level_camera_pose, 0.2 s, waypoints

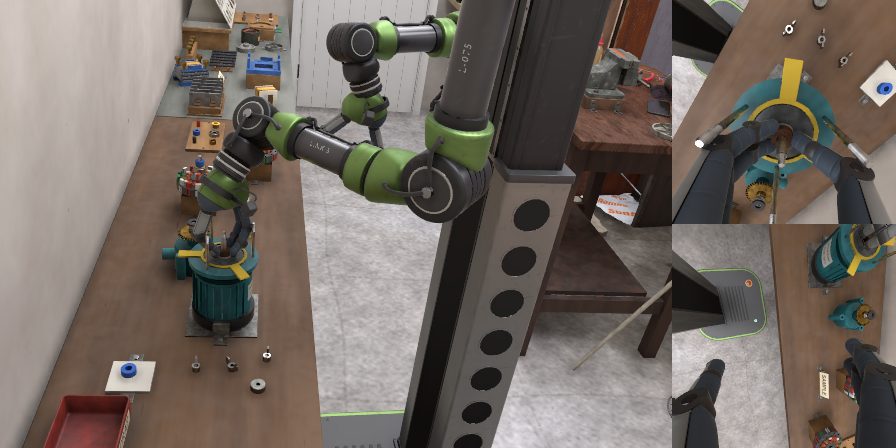R 68 566 1209, -27 95 -15, -96 -28 -9, 126, tips 0 -75 146, 12 74 147, -12 74 147. L -141 653 996, 0 100 0, -79 0 -61, 13, tips 0 16 143, 12 -14 146, -12 -15 146. Base. Camera 1607, 5 51 86, 100 -9 0
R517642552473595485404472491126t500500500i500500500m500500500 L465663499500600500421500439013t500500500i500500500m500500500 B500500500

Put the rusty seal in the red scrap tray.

L465659499500600500421500439000t500471484i500524489m500525488
